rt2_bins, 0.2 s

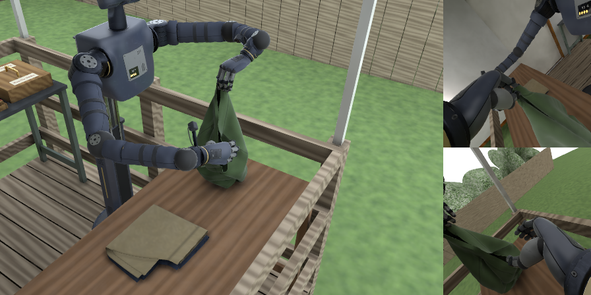R 617 -160 383, -42 81 -41, 89 46 1, 54, tips 15 12 124, 21 81 125, 4 81 125, -13 82 122, -27 84 109. L 520 30 494, -12 -27 -95, 37 88 -30, 0, tips 17 -56 118, 24 -60 126, 4 -55 124, -13 -51 121, -28 -53 110. Base. Camera 1187 -1194 1224, -39 71 -59, 87 49 2

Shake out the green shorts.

0 134 133 131 127 129 138 129 128 130 128 128 127 128 128 127 128 128 128 128 128 127 128 127 128 128 126 129 119 255 128 128 128 128 128 128 128 128 128 128 128 128 128 128 128 128 128 128
